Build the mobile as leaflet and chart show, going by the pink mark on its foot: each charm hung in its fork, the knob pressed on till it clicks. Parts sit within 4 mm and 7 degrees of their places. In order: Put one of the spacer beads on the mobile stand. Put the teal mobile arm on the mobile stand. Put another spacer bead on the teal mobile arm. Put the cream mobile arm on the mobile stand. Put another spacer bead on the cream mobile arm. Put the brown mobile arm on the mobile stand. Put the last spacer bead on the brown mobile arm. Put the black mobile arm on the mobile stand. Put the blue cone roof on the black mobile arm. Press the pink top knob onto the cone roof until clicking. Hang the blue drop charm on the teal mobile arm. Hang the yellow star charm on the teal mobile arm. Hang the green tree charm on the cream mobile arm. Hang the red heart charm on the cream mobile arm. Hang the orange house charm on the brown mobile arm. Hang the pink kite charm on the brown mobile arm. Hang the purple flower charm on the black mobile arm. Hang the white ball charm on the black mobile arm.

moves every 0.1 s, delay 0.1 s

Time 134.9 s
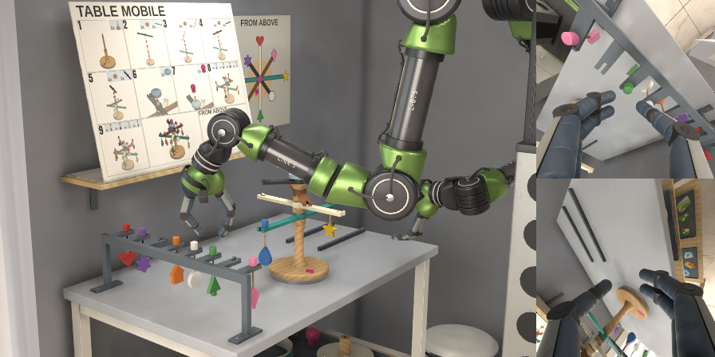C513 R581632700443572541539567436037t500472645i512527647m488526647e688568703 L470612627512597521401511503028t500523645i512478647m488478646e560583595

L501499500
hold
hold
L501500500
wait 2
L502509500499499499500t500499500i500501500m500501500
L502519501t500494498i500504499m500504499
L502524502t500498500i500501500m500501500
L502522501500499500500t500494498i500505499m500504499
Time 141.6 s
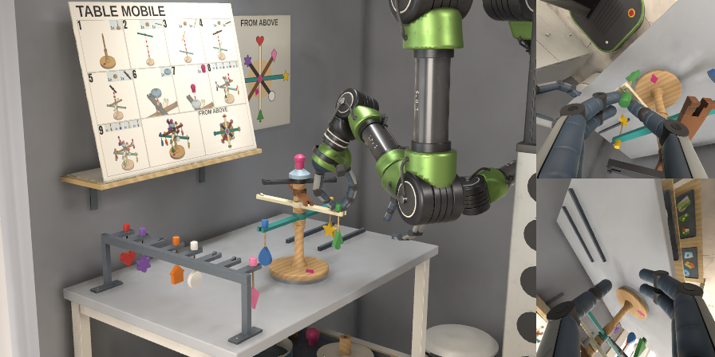C513 R581632700443572541539567436037t500472645i512527647m488526647e688568703 L541609670515597521402517492011t500511645i512486646m488481647e576584584

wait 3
Lt500494498i500508497
Lt500498499i500503499
Lt500501500i500499500m500499500
Lt500502500i500498500m500497500
Lt500503500i500497500m500496500
Lt500504500i500496500m500495500
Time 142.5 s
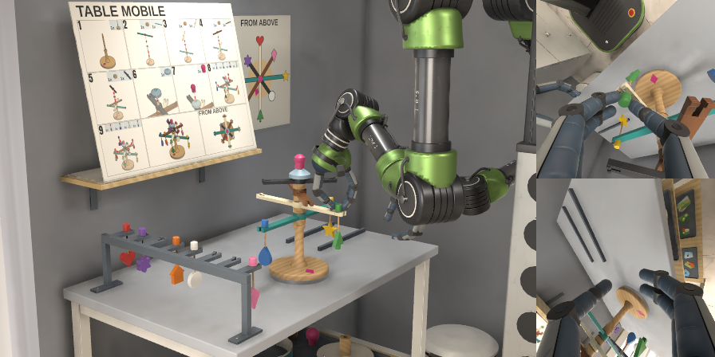C513 R581632700443572541539567436037t500472645i512527647m488526647e688568703 L541609670515597521402517492014t500513645i512484646m488480647e576584584

Lt500509500i500495500m500497500
Li500497500m500501500
Lm500503500
Lt500502500
L500498499
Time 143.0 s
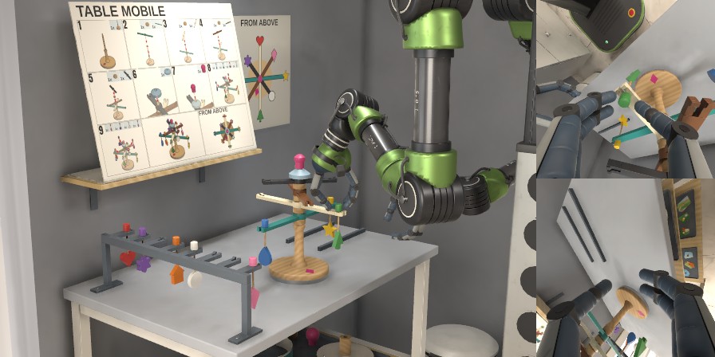C513 R581632700443572541539567436037t500472645i512527647m488526647e688568703 L541609670515597521402517492026t500522645i512479646m488478647e576584584

L500489498
L498477497
L489467496501495498500
L478464495502489496500
L460474494504479492500
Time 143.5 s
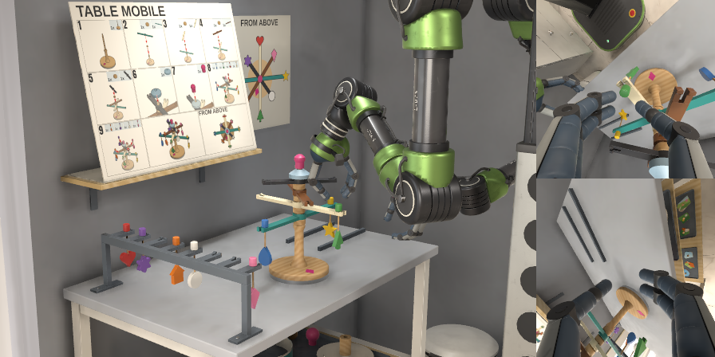C513 R581632700443572541539567436037t500472645i512527647m488526647e688568703 L538599669515596523403519487026t500522645i512479646m488479647e574584589

L446488493506471489500
L437502493507465486500
L435512493508464485500
L436518493509463485500
L437522492509463486500
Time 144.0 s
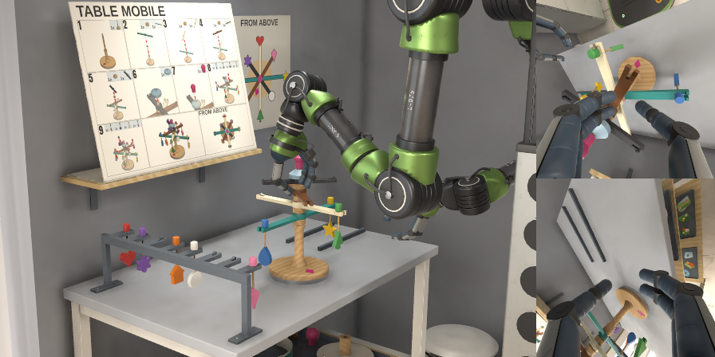C513 R581632700443572540539567436037t500472645i512527647m488526647e688568703 L514598667519590540422539450026t500522645i512479646m488479647e568584597

L440523492509463486500
L441524492509463486500
L444523493510463486500
L445522493510464486500
L447520493510464485500
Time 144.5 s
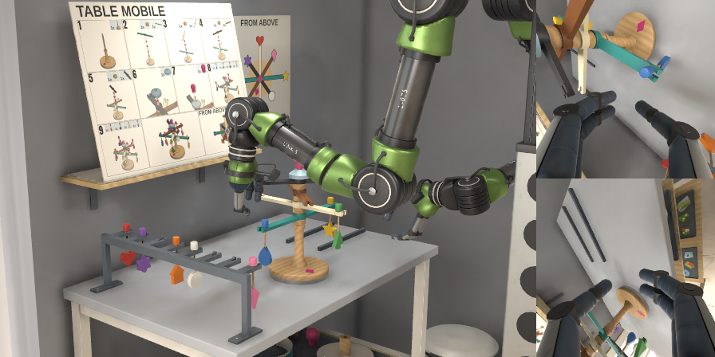C513 R581632700443572540539567436037t500472645i512527647m488526647e688568703 L487609665510578561471561426026t500522645i512479646m488479647e558582602

L449518493510464484500
L452516493510465483500
L454513494511465483500
L455510495512465483500
L456508496513466482500
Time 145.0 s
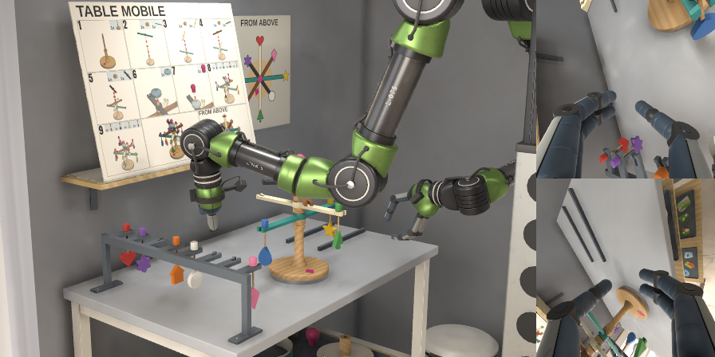C513 R581632700443572541539567436037t500472645i512527647m488526647e688568703 L462616663489566574533573440026t500522645i512479646m488479647e543578603

L457505496514467482500
L458502497515467481500
L459499498516468481500
L460497499518469482500
L461494499520469483500
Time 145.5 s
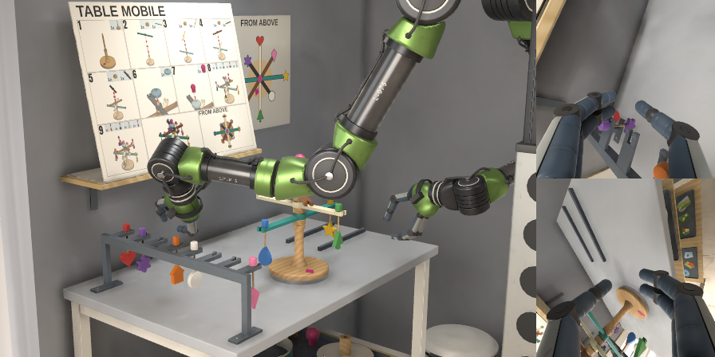C513 R581632700443572541539567436037t500472645i512527647m488526647e688568703 L442617663468554578574565485026t500522645i512479646m488479647e531573602

L461492500522470483500
L462490501523472484500
L463490503523474486500
L469494506519480491500
L477500507514487494500
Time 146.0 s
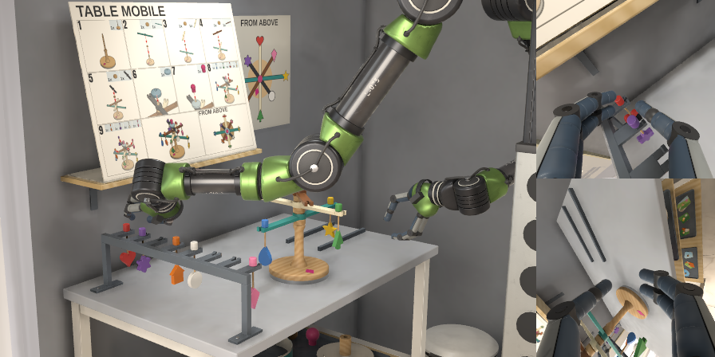C513 R581632700443572541539567436037t500472645i512527647m488526647e688568703 L426614664449540576583544533026t500522645i512479646m488479647e525570600

L487501506508493498500
L495501503
hold
hold
hold
hold
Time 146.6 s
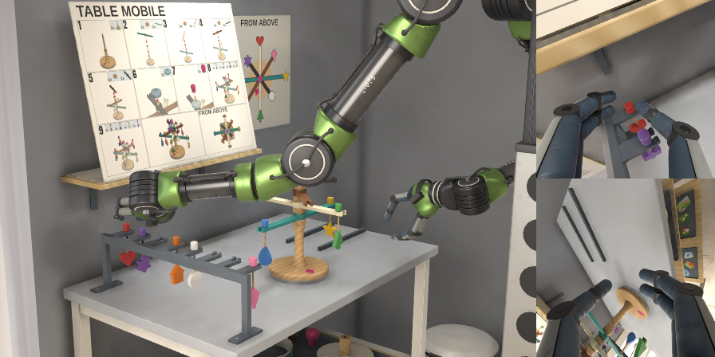C513 R581632700443572541539567436037t500472645i512527647m488526647e688568703 L421614666443534575581538545026t500522645i512479646m488479647e521568601

hold
L502499500
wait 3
L497505506m500501500
L492512512t500496499i500502500m500503499
L491516515t500499500i500501500m500502500
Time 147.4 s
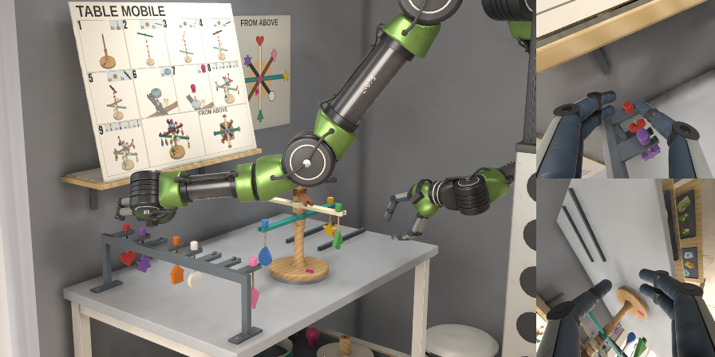C513 R581632700443572541539567436037t500472645i512527647m488526647e688568703 L421615666443534575581538545026t500522645i512479646m488479647e521567601

L492515513t500496499i500503500m500504499
L496509507t500501500i500501500m500500501
Lm500499500
L501500500i500499500
hold
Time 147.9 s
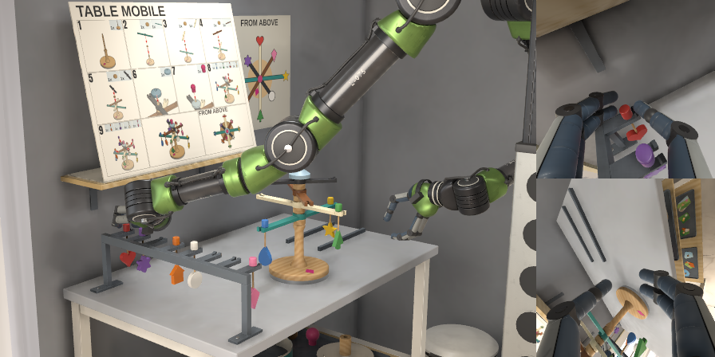C513 R581632700443572541539567436037t500472645i512527647m488526647e688568703 L418620671443534575581538545022t500520645i512481646m488481647e513561604

Lt500500501
Lt500495501m500504501
Lt500493500m500509497
Lt500492499m500509497
Lt500491498m500509497
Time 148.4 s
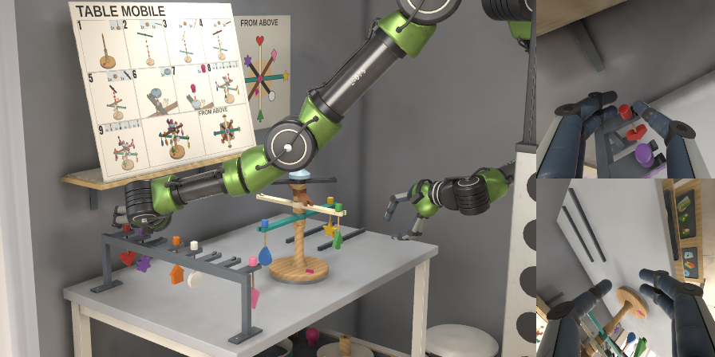C513 R581632700443572541539567436037t500472645i512527647m488526647e688568703 L418621671443534575581538545016t500516646i512480646m488486646e513561605

Lt500491498m500509497
Lt500490497m500509496
Lt500489496
hold
hold
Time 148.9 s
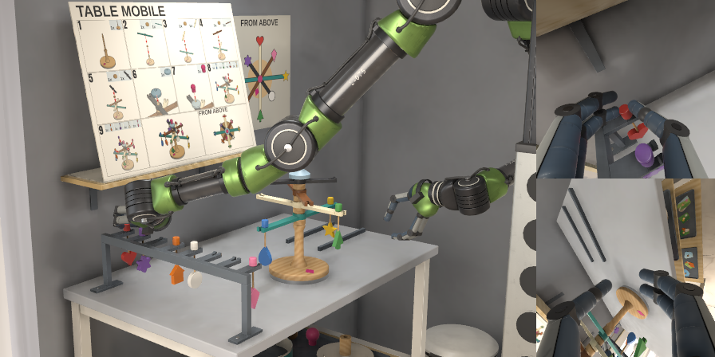C513 R581632700443572541539567436037t500472645i512527647m488526647e688568703 L418621671443534575581538545011t500511645i512480646m488486645e513561604

Lt500492497m500512495
hold
hold
L503496502
L506494506
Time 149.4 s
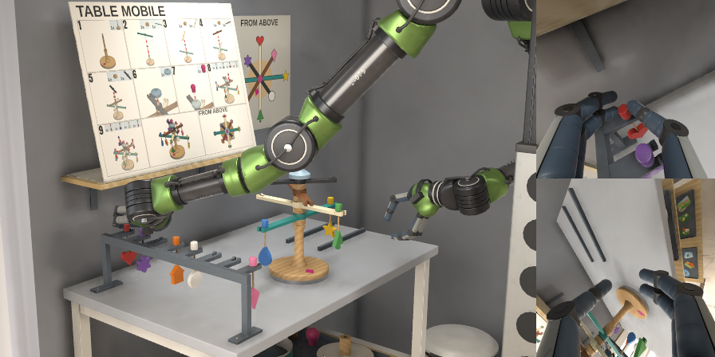C513 R581632700443572541539567436037t500472645i512527647m488526647e688568703 L418621671443534575581538545011t500510645i512480646m488485645e513561604

L511494511
L515495514
L522492513502501500500
L531489507504502499500
L543487495505504499500
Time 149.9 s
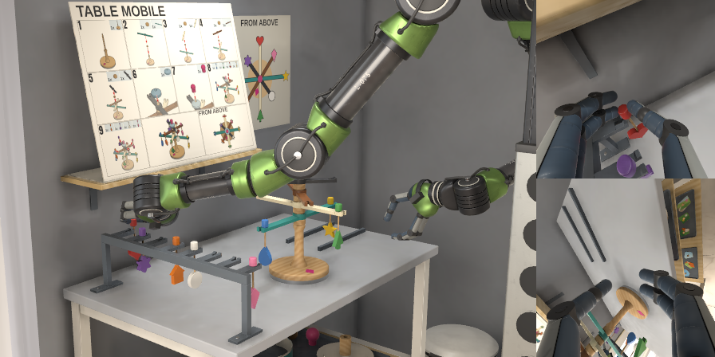C513 R581632700443572541539567436037t500472645i512527647m488526647e688568703 L424618676443534575581537544011t500510645i512480646m488485645e523568605

L551487481505506498500
L550493465501506500500
L541500457498505501500
L524509460496503502500
L509514470497501502500
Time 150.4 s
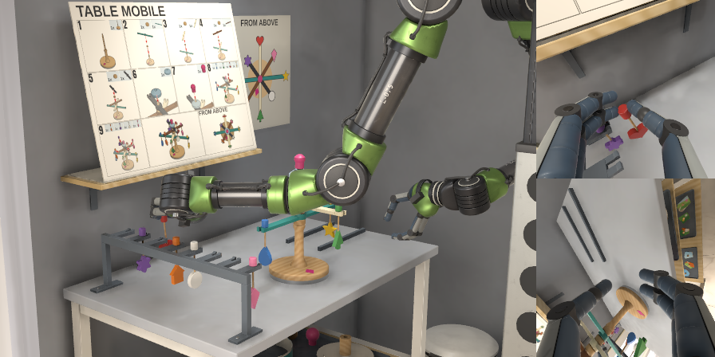C513 R581632700443572541539567436037t500472645i512527647m488526647e688568703 L442615666449532580585535540011t500510645i512480646m488485645e539577598

L500512482
L499506492
hold
hold
hold
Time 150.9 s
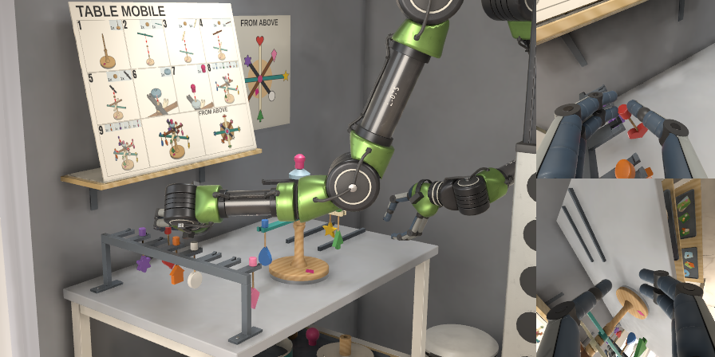C513 R581632700443572541539567436037t500472645i512527647m488526647e688568703 L444619659449534579584538538011t500510645i512480646m488485645e542578596

hold
hold
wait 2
L500500499498498501500
L499501499497495502500
L499501499496493502500
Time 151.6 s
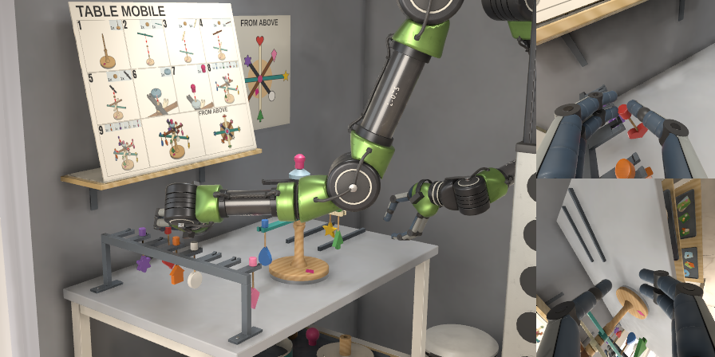C513 R581632700443572541539567436037t500472645i512527647m488526647e688568703 L444619659449534579584538538011t500510645i512480646m488485645e542578596

L499501499496492502500
L497501496496493502500
L495500492
L493500489
L493500489
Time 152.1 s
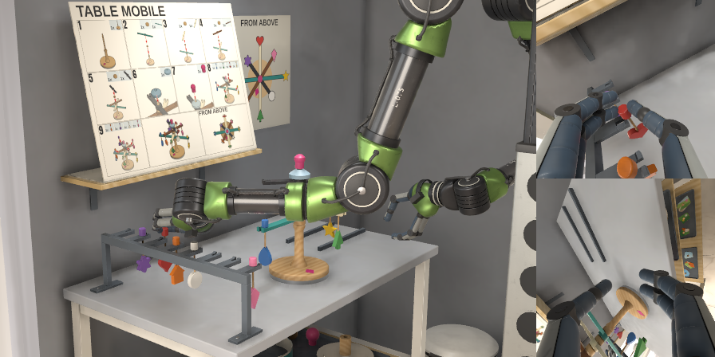C513 R581632700443572541539567436037t500472645i512527647m488526647e688568703 L442620657440537571579543544011t500510645i512480646m488485645e546580596

L494502492
L496504494
hold
hold
L501500500
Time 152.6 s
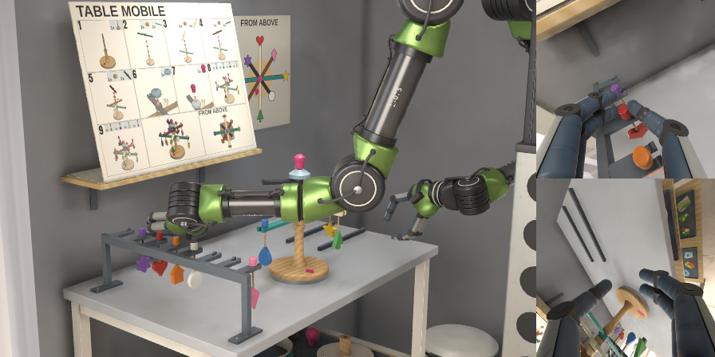C513 R581632700443572541539567436037t500472645i512527647m488526647e688568703 L440621654440537571579543544011t500510645i512480646m488485645e544579595

hold
hold
Lt500496499m500506498
Lt500499500m500501500
Lt500501500i500498500m500499500
Lt500503500i500497500m500497500
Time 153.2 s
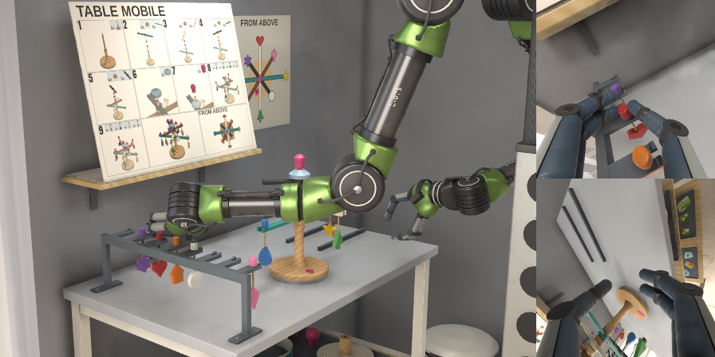C513 R581632700443572541539567436037t500472645i512527647m488526647e688568703 L440621654440537571579543544012t500511645i512480646m488484646e544579595

Lt500504500i500495500m500497500
Lt500504500m500496500
Lt500507500i500499500
Lt500507500i500503500m500499500
hold
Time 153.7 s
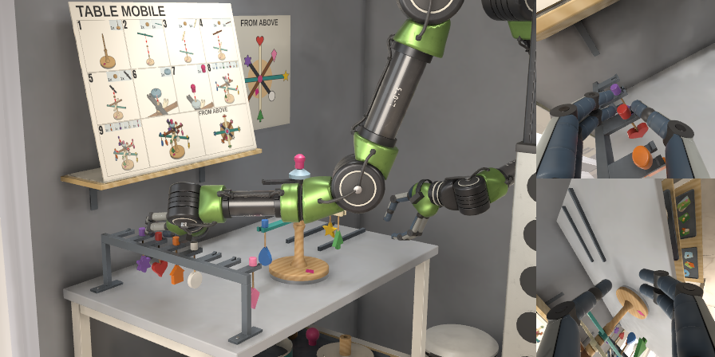C513 R581632700443572541539567436037t500472645i512527647m488526647e688568703 L440621654440537571579543544024t500519645i512477646m488479646e544579595

Lm500500501
L502494498
L505485495t500501500
L509477491499497500500
L514472487498493499500
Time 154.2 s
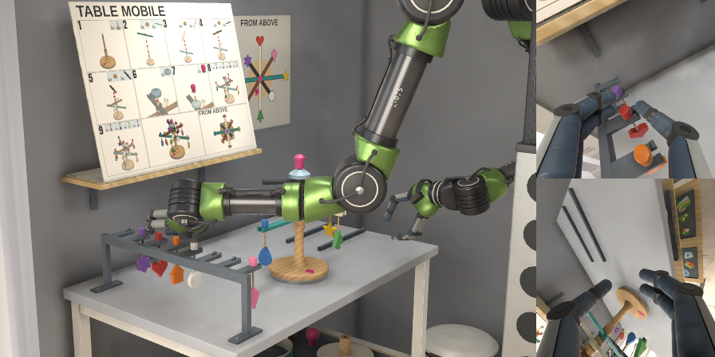C513 R581632700443572541539567436037t500472645i512527647m488526647e688568703 L441618653440537571579543544026t500522645i512479646m488479647e545579595

L515475489496484497500
L511483497495475494500
L507491507495468492500
L504494512495465490500
L504493513497464490500
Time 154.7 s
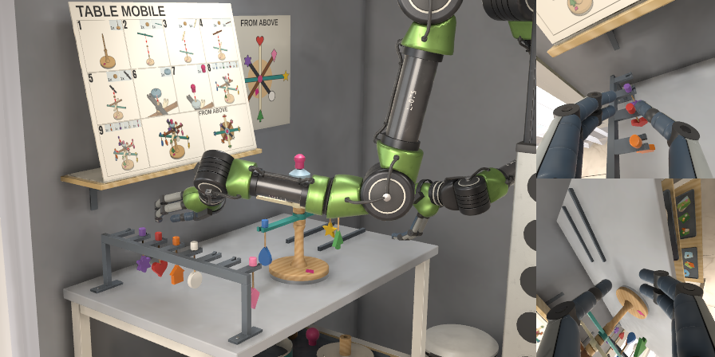C513 R581632700443572541539567436037t500472645i512527647m488526647e688568703 L445611651424547545564541565026t500522645i512479646m488479647e558583595

L505490512499463489500
L505491510501464489500
L504494508502465489500
L499502505503471491500
L493512503502481494500
